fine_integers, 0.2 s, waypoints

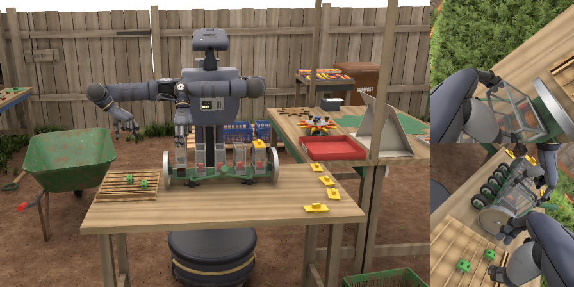R 422 -399 225, 0 0 -100, 3 100 0, 42, tips 15 18 124, 24 75 125, 6 75 125, -10 40 66, -21 39 60. L 460 -170 202, 0 1 -100, -100 4 0, 81, tips 15 1 124, 24 -95 125, 6 -96 125, -10 -43 56, -22 -42 51. Base. Camera 2091 -179 750, -94 9 -33, 10 99 -1
42250,-39873,22485,508,31397,2,4164,1470,1831,12429,2374,7477,12520,630,7513,12517,-1022,4014,6590,-2113,3894,5952,45963,-16963,20186,-21783,22633,114,8143,1474,87,12431,2426,-9549,12542,648,-9563,12505,-973,-4252,5602,-2203,-4177,5089,0,0,0

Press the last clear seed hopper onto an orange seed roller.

42197,-39847,22515,513,31394,0,4146,1484,1761,12430,2367,7467,12513,627,7485,12510,-1030,4003,6588,-2139,3908,5877,45942,-16944,19199,-21766,22662,56,6664,1549,-2707,12362,2278,-8234,12675,607,-8190,12420,-984,-4231,5624,-2153,-4137,5175,3,0,-4
